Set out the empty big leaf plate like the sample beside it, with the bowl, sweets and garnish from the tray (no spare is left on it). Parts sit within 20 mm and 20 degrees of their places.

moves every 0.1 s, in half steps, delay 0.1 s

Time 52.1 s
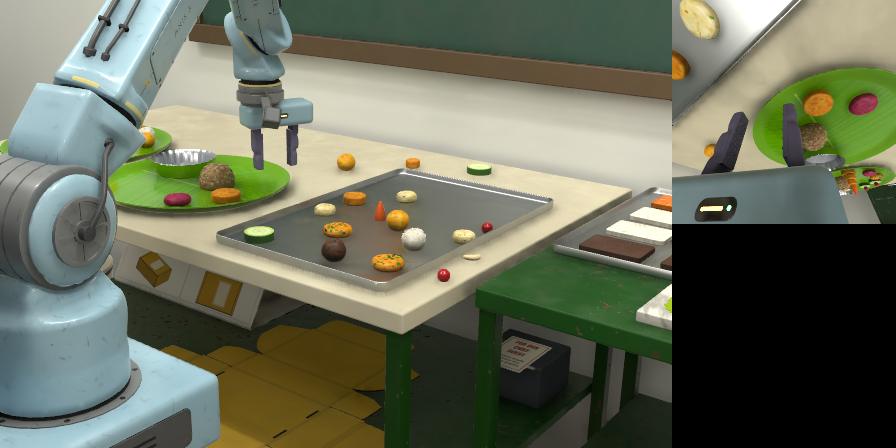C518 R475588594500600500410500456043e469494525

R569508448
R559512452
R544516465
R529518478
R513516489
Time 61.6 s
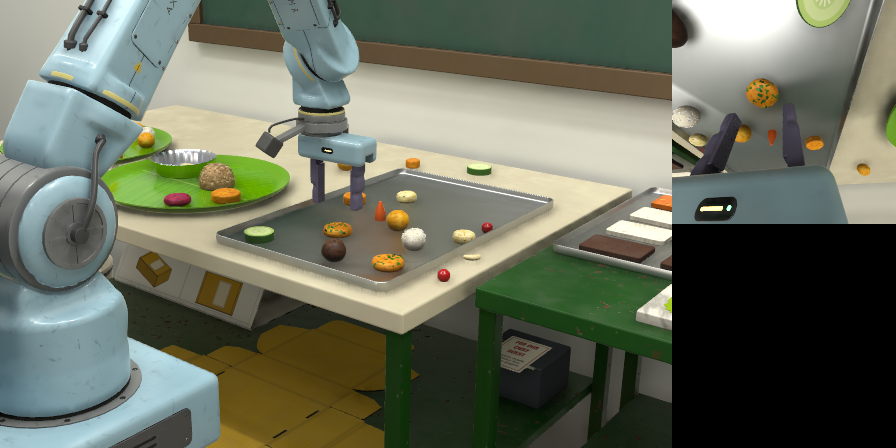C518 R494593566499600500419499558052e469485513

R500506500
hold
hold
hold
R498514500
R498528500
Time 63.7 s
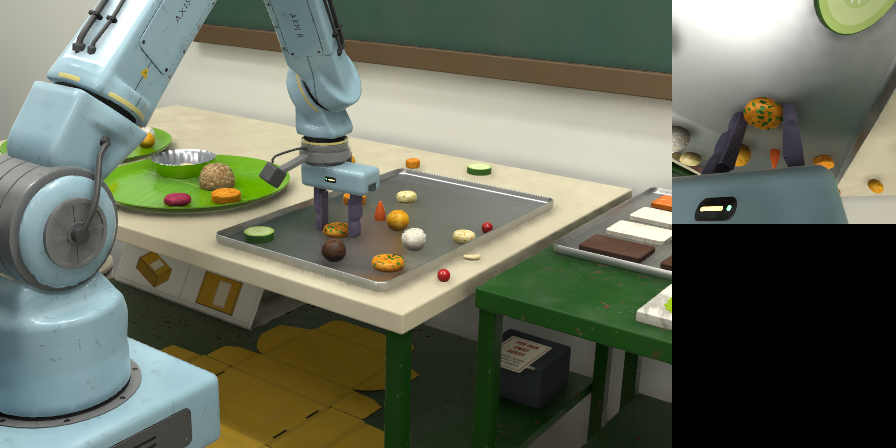C518 R495602566500600500419500558041e472490517

hold
R500498500
R500494500
R500488500
R500476500
R500468500
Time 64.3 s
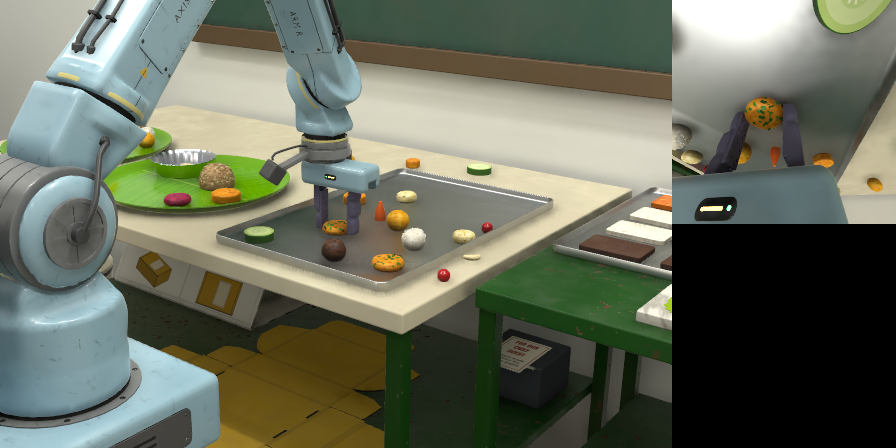C518 R495599566500600500419500558041e471488516

R500470500
R502480500
R502488500
hold
hold
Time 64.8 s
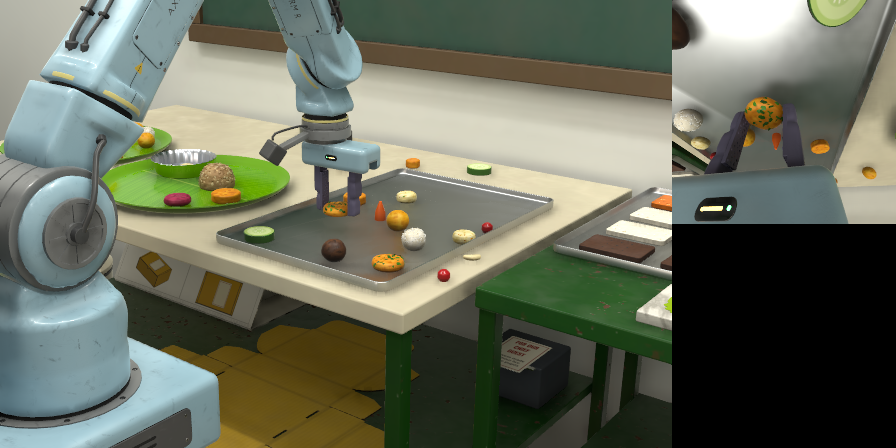C518 R495594566500600500419500558041e470486513

hold
R486492507500504502500
R471484518500506502500
R448484531500510500500
R429490544500514500500
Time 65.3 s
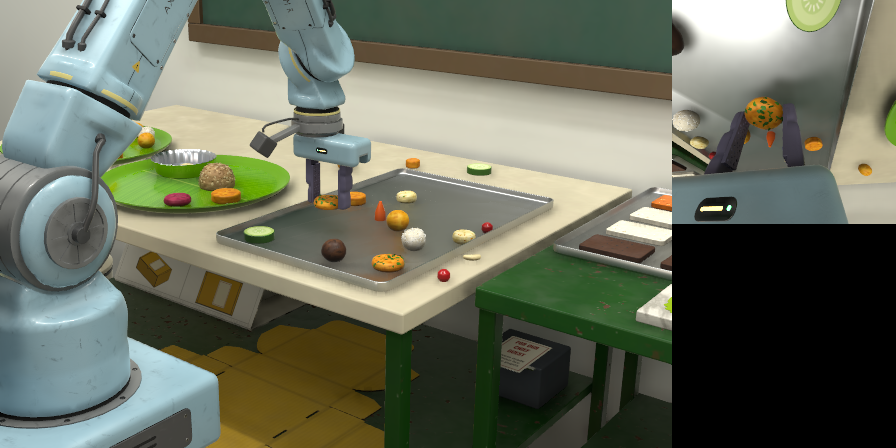C518 R486592570499600500423500563041e466485515

R415492553500516500500
R411494555500518500500
R407498558500518500500
R409500556500518500500
R409500556500518500500
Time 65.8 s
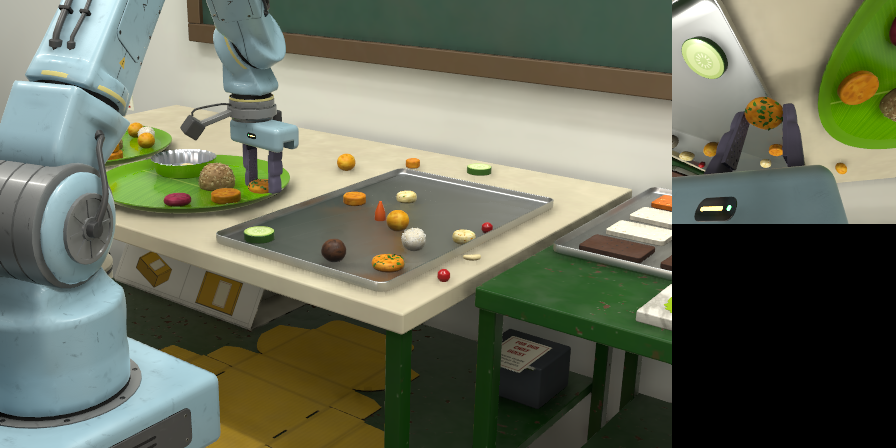C518 R464591584500600500433500575041e452486524

R409500556500518500500
R409502558500518500500e456518535
R409502556502516500500
R409506556502516500500
R409508556500518500500
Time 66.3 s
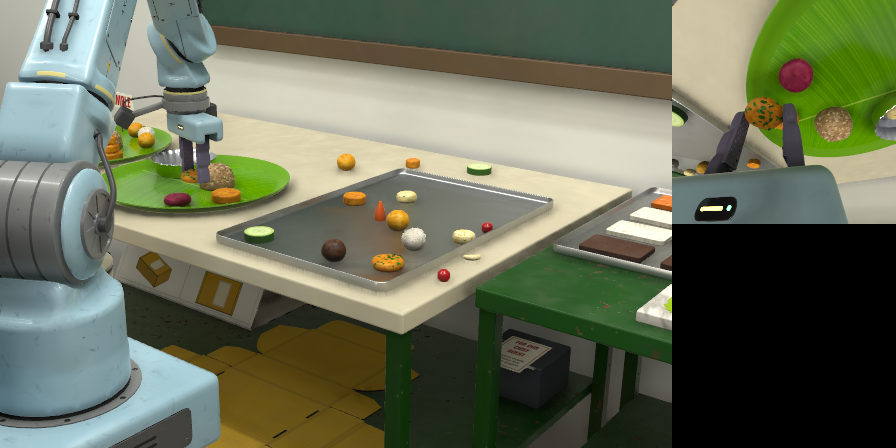C518 R438591599500600500447500585041e438491533

R417516551500516500500
R430524542500514500500
R458536527
R485540511
R500530502502500502500
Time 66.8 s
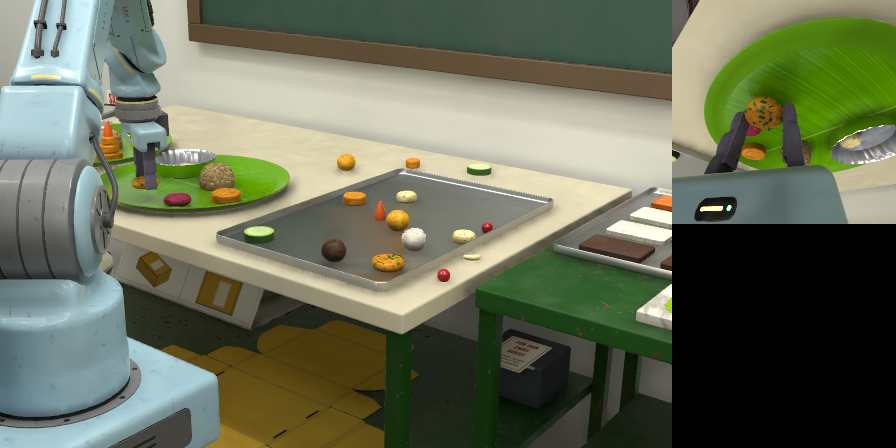C518 R423599608500600500456500590041e429500542

R500518500
R500506500500500500500
R500502500500500500506
hold
hold
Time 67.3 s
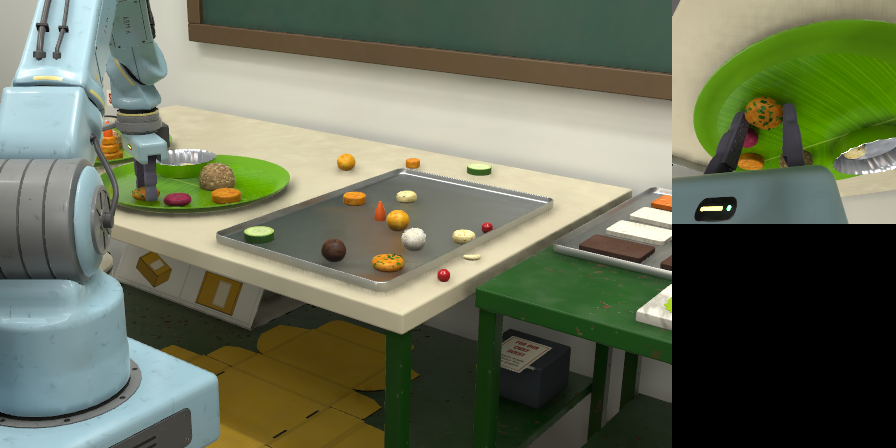C518 R423601608499600500456500590047e429501543

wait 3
R498500502
R498498502
R498486502
R504472498
R521462481500504500500
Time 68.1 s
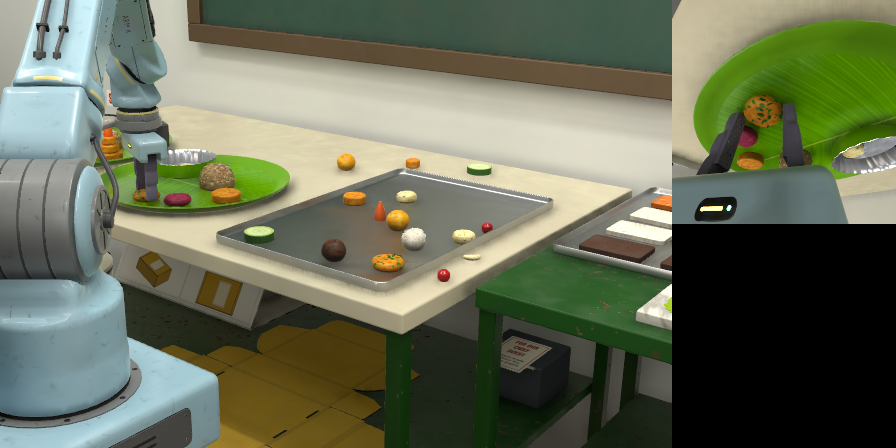C518 R423599608499600500456500590047e429499542

R544458459500508500506
R561466444500510500500
R570478436500512500500
R574488429498514500500
R574492427498514500500
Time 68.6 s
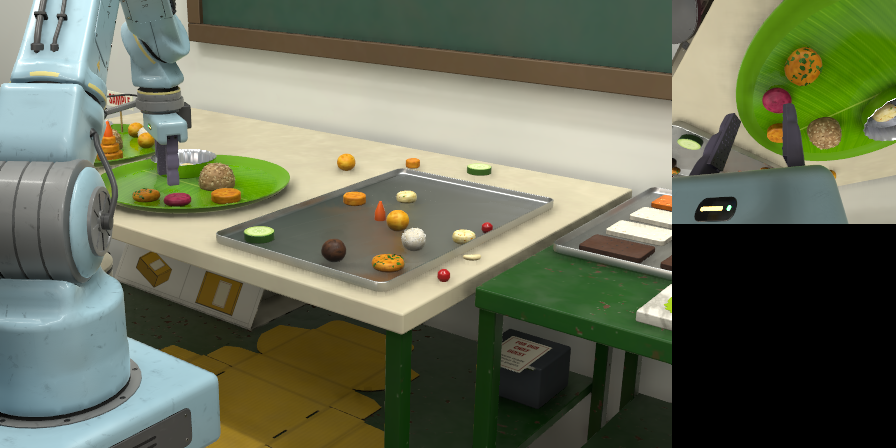C518 R440590593499600500465500594053e437488530

R574496431500512500500
R576496429500512500500
R574498429500512500500
R572500432500512500500
R566504436498512500500
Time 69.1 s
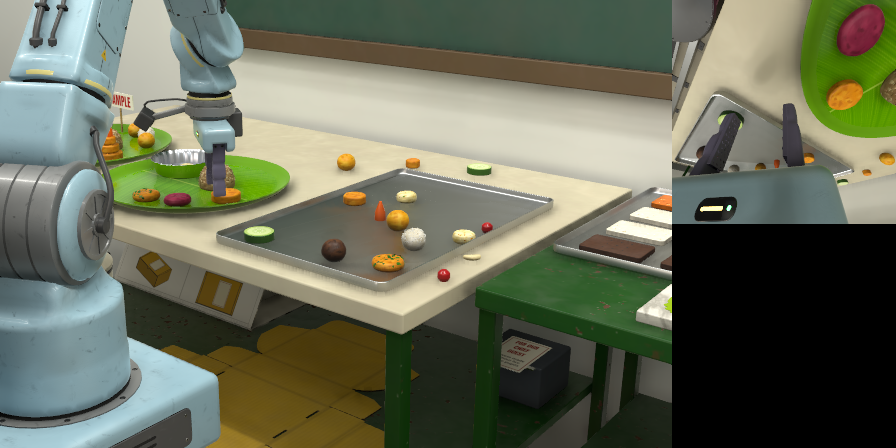C518 R458590576499600501475499597053e445481519

R559508444498510500500
R544512457500508498500
R530516470500506498500
R515516485
R506512496
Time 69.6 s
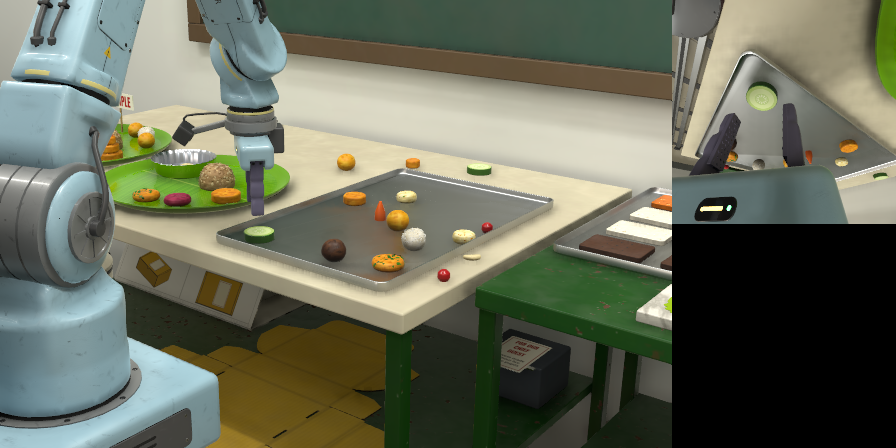C518 R471593564500600500483500598053e450480515

R500506500
hold
hold
hold
R500512500
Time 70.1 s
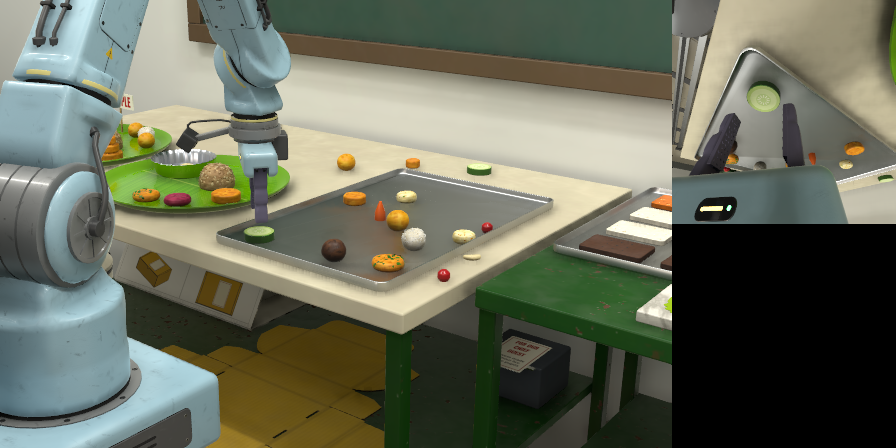C518 R471594564500600500483500598053e451480516

R500526500
R500534500
R498532500
R500522500
R500512500
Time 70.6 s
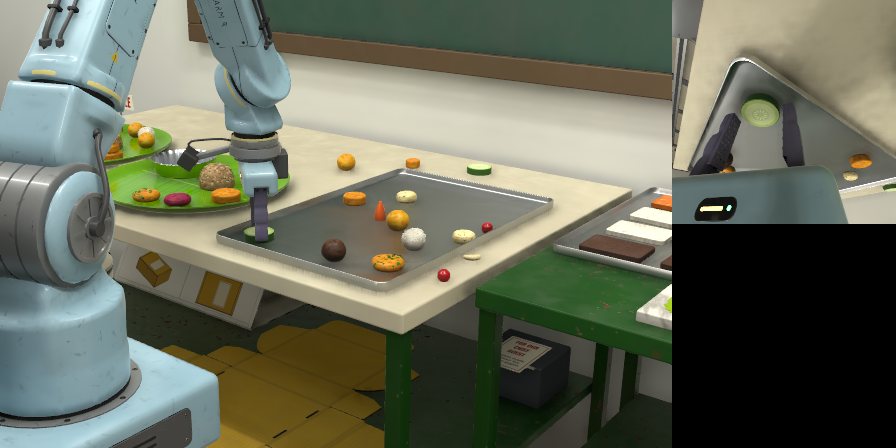C518 R471601564500600500483500598053e453484521

R500506496
R500502494
R502498496
hold
hold
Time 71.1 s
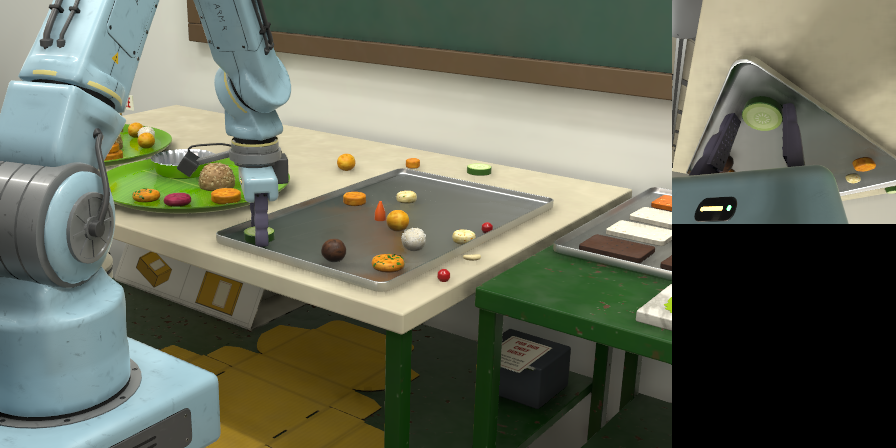C518 R471602563500600500483500598053e453484521

R500500498500500500493
hold
R500500500
hold
R500500500500500500495
hold
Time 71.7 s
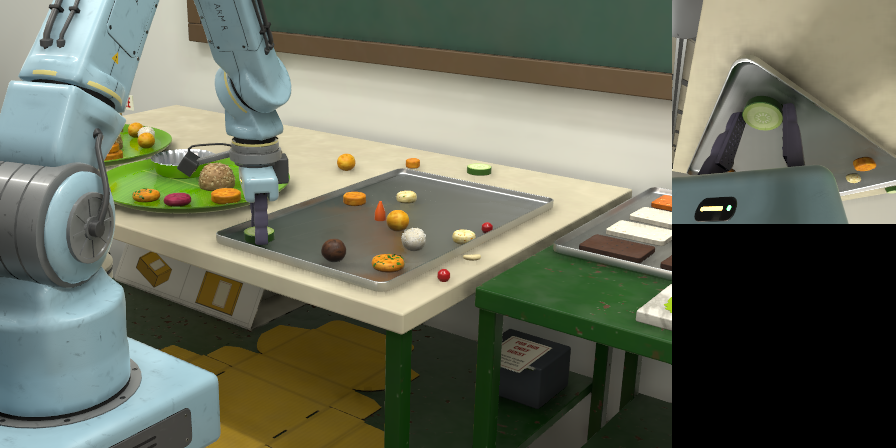C518 R471602563500600500483500598044e453484520

hold
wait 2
R500494500
R500488500
R500476500
R500468500
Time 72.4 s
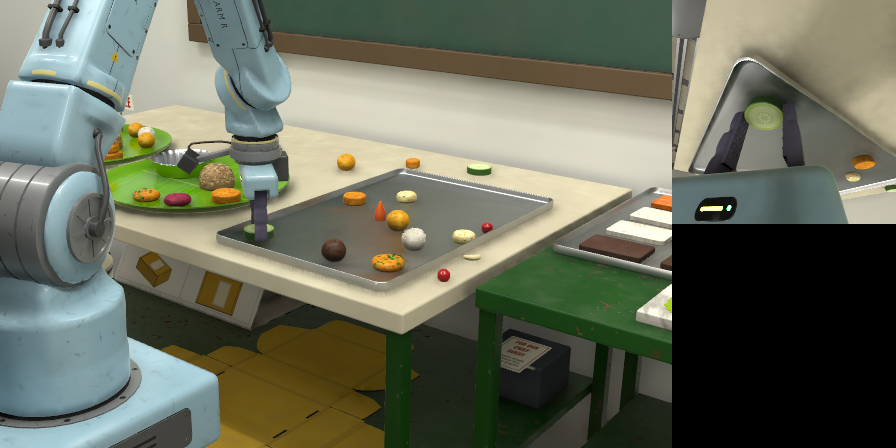C518 R471599563500600500483500599041e452482519

R500470500
R500480500
R500488500
R500496500
hold
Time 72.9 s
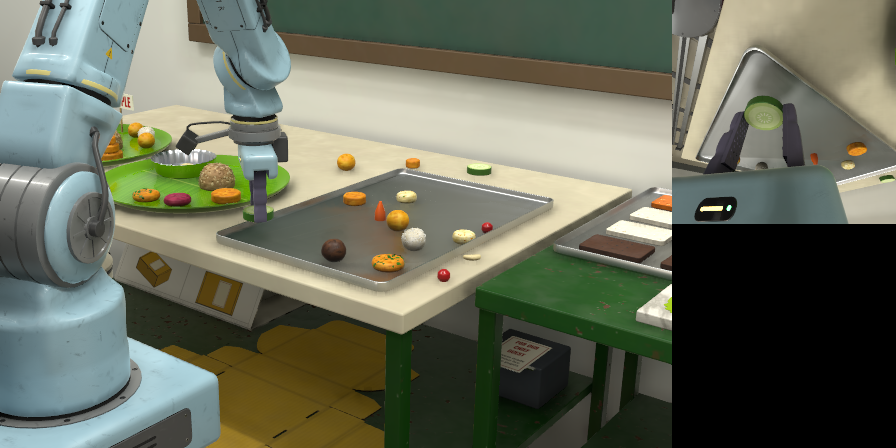C518 R471594563500600500483500598041e451480516

hold
R491492511500502500500e502500498
R480482527500504500500e494498500
R465480550500506500500e479504515
R448484571500510502500
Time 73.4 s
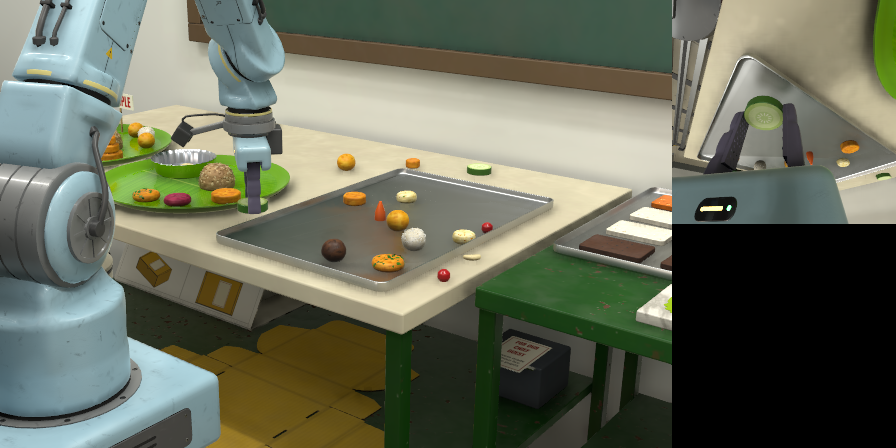C518 R467591569500600500486500599041e449480517

R441488582500512500500
R437490584500512500500
R435494588500512500500
R437494588500512500500
R437494586500512500500
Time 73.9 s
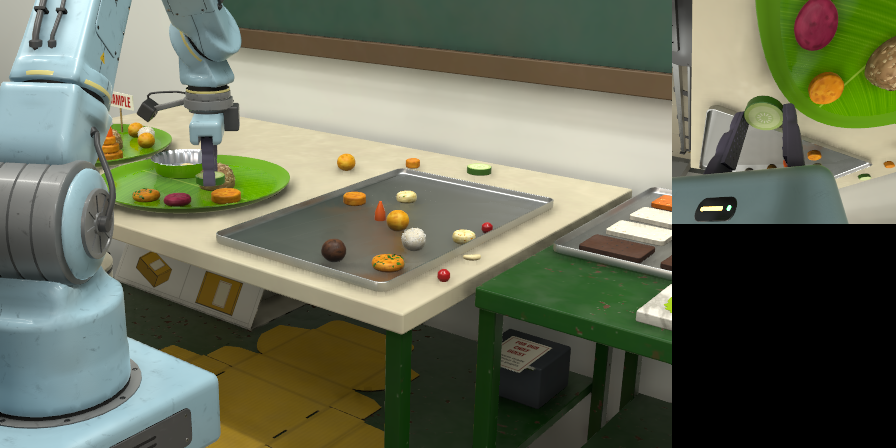C518 R449589592500600499497501600041e439487529

R435494588502512500500
R435496588502512500500
R435496588500512500500
R435496588500512500500
R437498586502512502500
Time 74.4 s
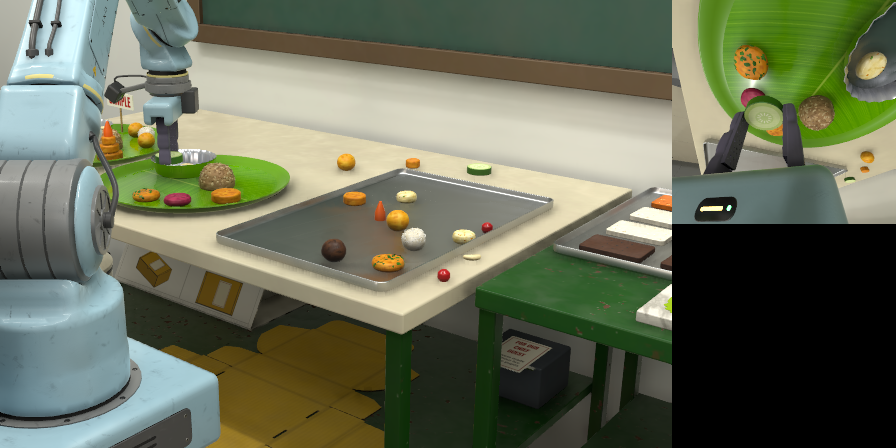C518 R429587618499600499510501599041e428500543

R439502582502510500500
R443506580500510500500
R450526567500508500500
R467546548502506500500
R482554527
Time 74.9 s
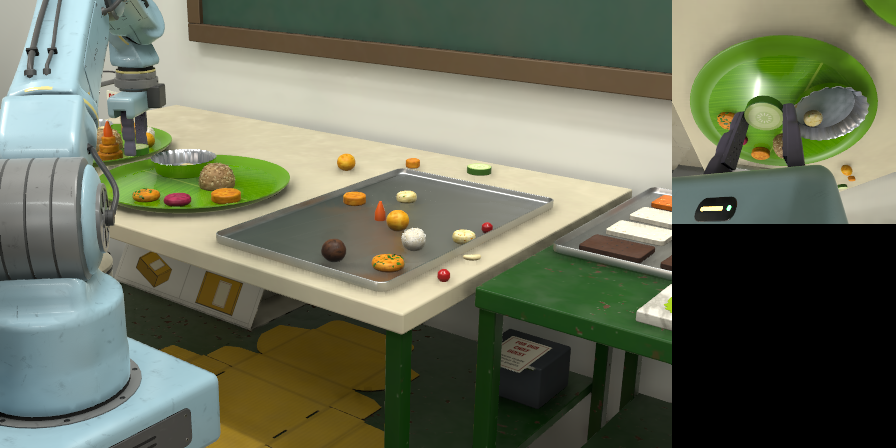C518 R416594635499600499518501598041e420521556

R495550510
R500536502
R502520500
hold
R500504500500500500506
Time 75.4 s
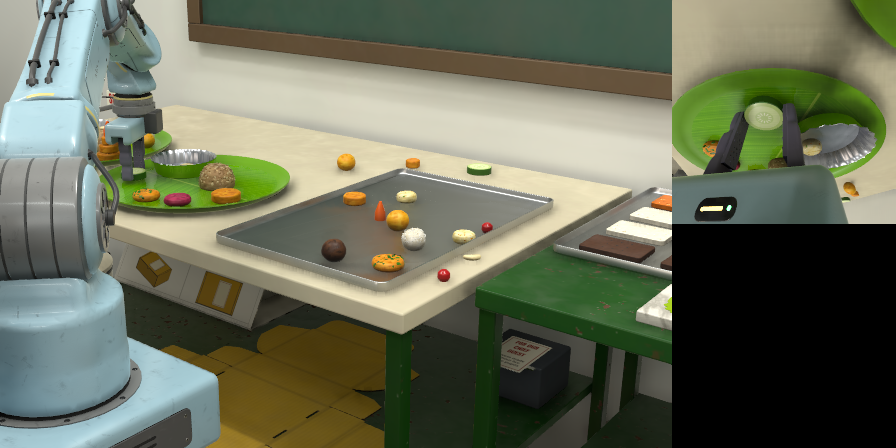C518 R416601636499600500518500598041e420526558

hold
hold
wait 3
R500498502
R500496502
R502484502
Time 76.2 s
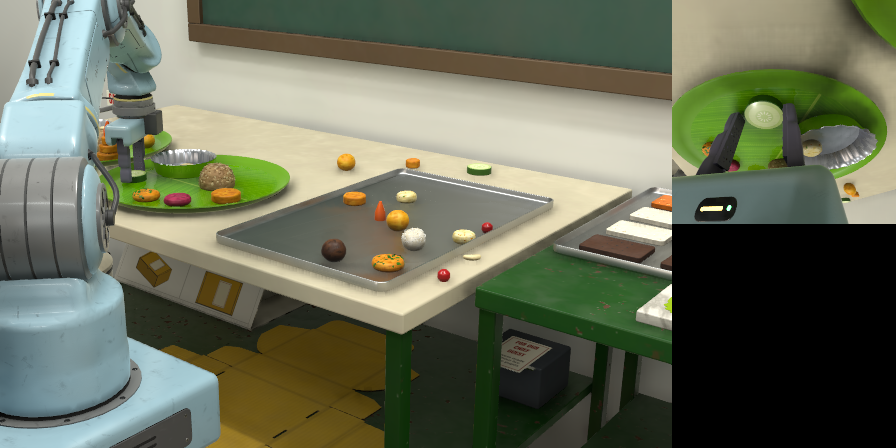C518 R416601636499600500518500598047e420526558

R502468500
R510446495
R523434487500500500495
R552448467
R577476451
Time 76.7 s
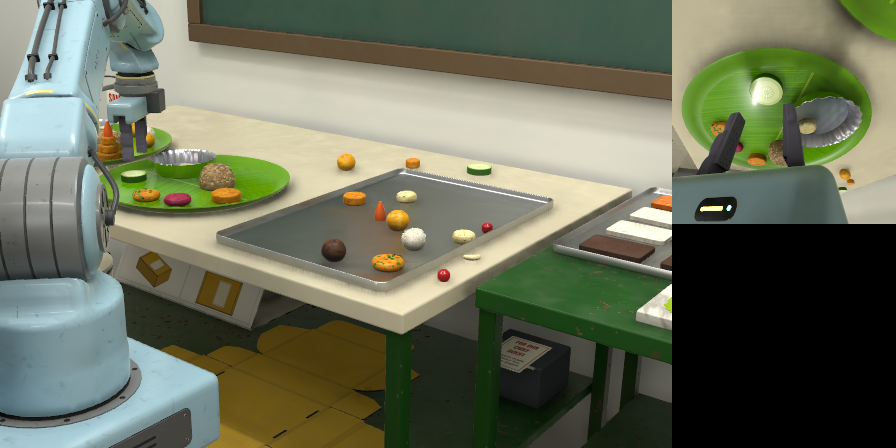C518 R420589634499600500518500598042e423516553

R589490445
R591494442500502500500
R591496442
R591498442
R589498443e552466467
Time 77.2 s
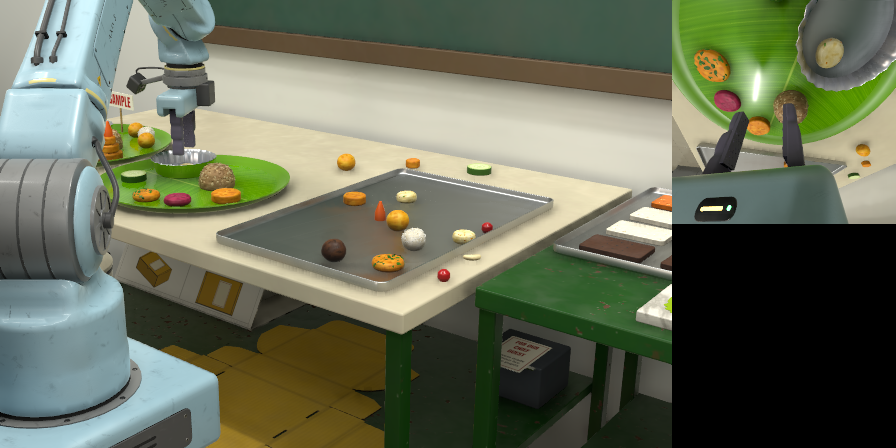C518 R447586617499600500519500598042e435502544

R591498442
R591498442
R589500443498502500500
R591500442
R591500442
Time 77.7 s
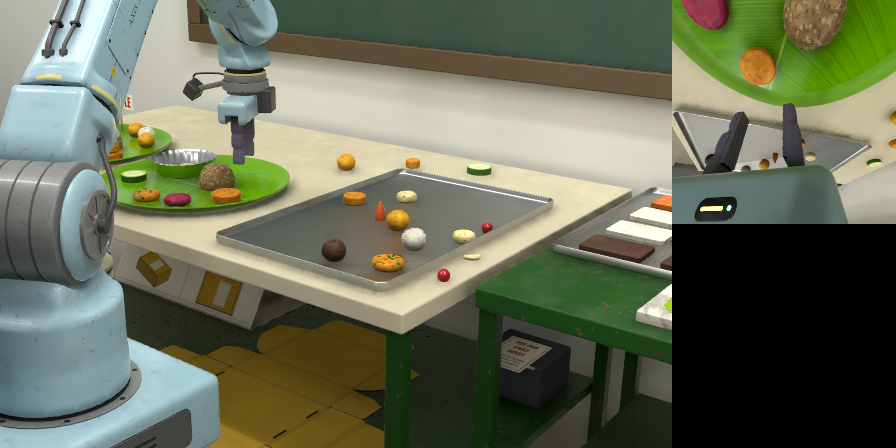C518 R472586602499600500520500598042e449495535

R589498443
R589498443
R589500445500502500500
R591500442
R591502442
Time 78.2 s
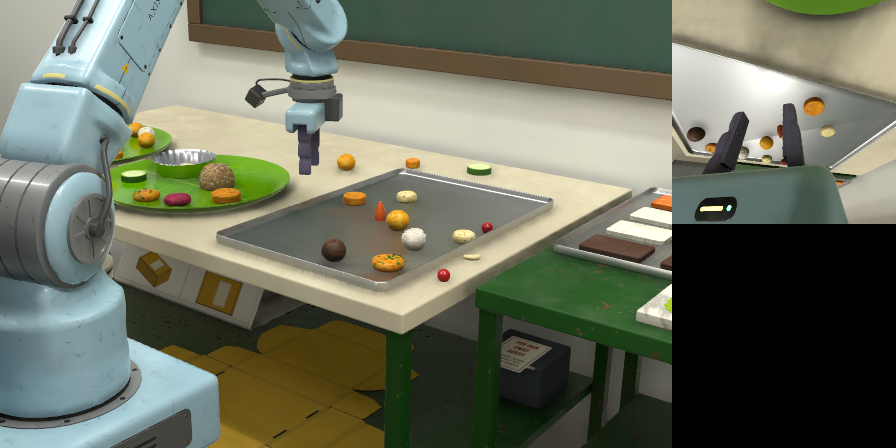C518 R495586588499600500520500598042e461492527

R589502443
R583506447
R571510454
R556514463
R539516476
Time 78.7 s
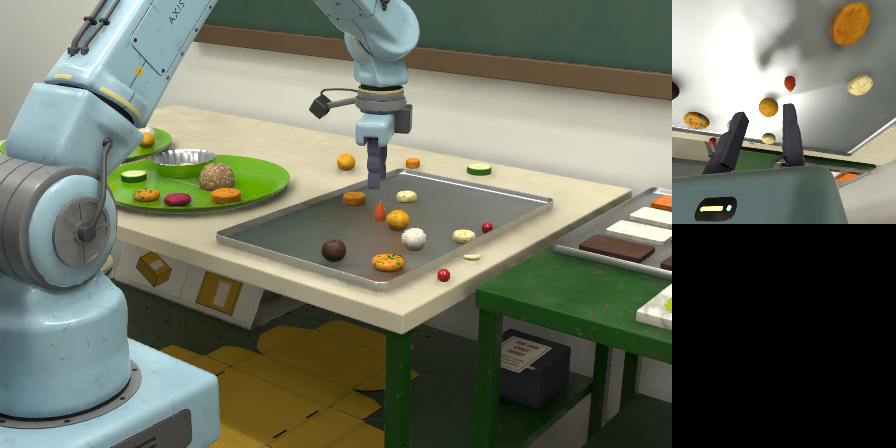C518 R517588574499600500520500598042e472494522

R521516487
R508514496
hold
hold
hold
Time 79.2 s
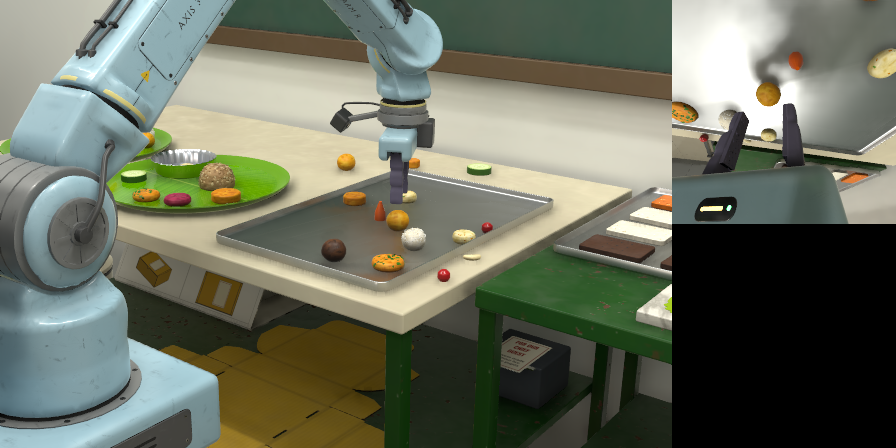C518 R521591572499600500520500598042e475495522

R500516500
R498534500
R498544500
R500540500
R500530500
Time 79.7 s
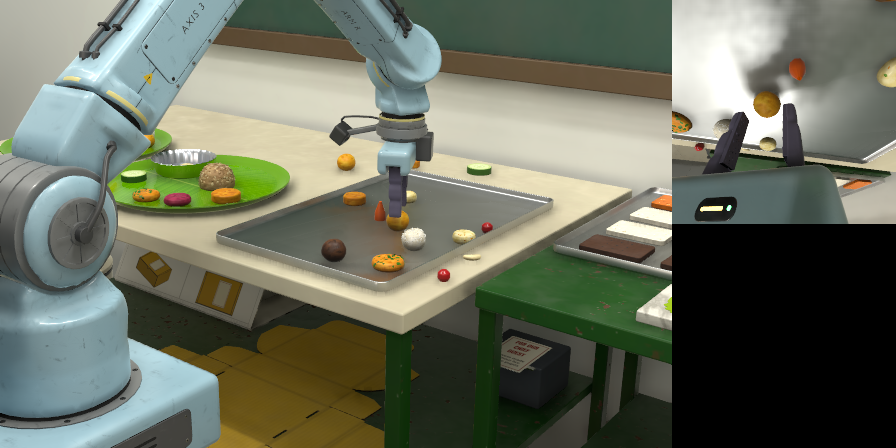C518 R521599572499600500520500598042e477499524

R500518500
R498508496
R500502494
R500498494
hold
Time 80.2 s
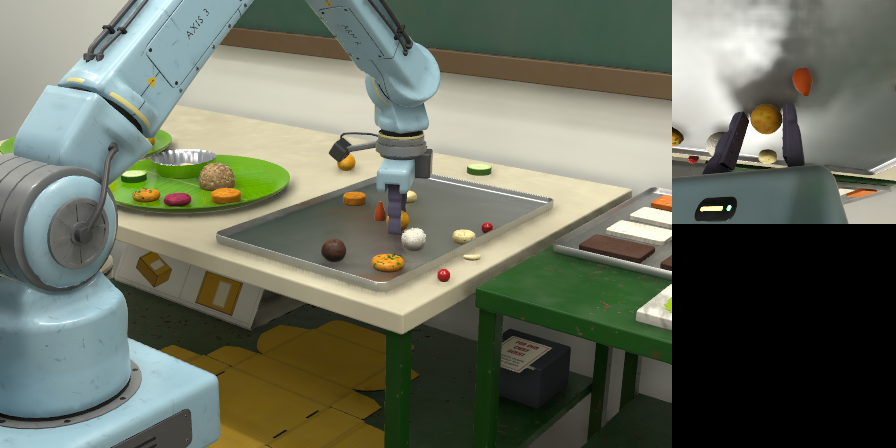C518 R521601571499600500520500598042e477499525

hold
R500500502500502500493
hold
R500500500500500500500
hold
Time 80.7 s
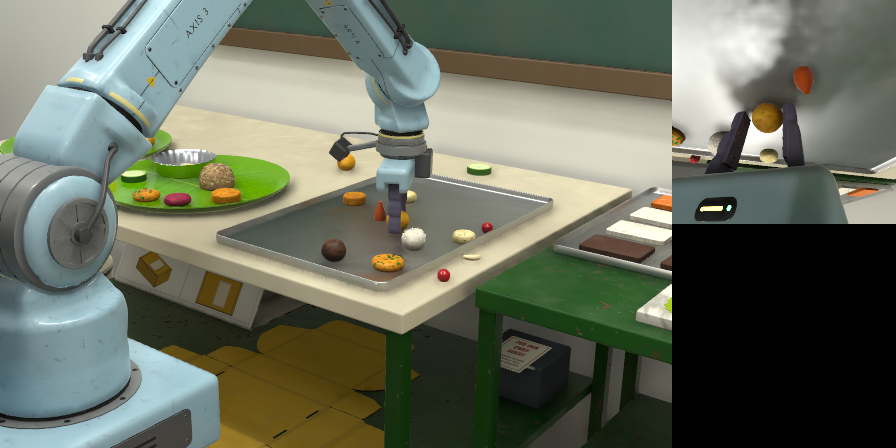C518 R521601571499600500521500598035e477499525

hold
R500500500500500500495
hold
hold
hold
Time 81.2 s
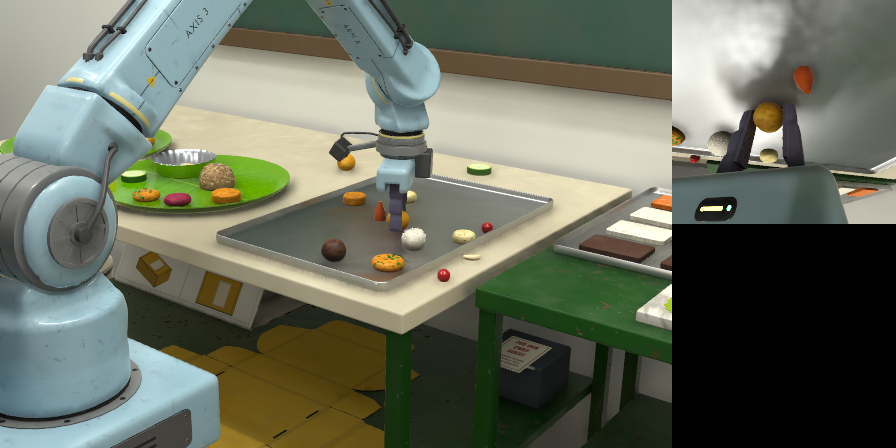C518 R521601571499600500521500598031e477499525

hold
R500494500
R500488500
R500476500
R500470500
R500470500
R500478500
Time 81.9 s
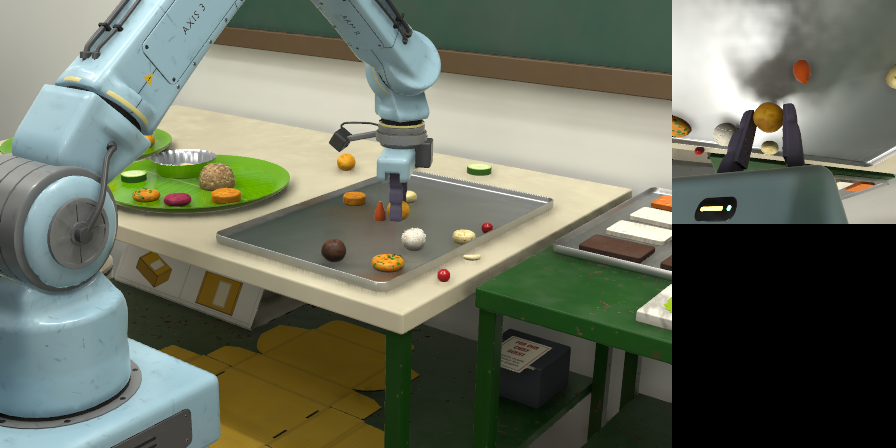C518 R521595571499600500521500598031e475496523

R500488500
hold
hold
hold
R494488506
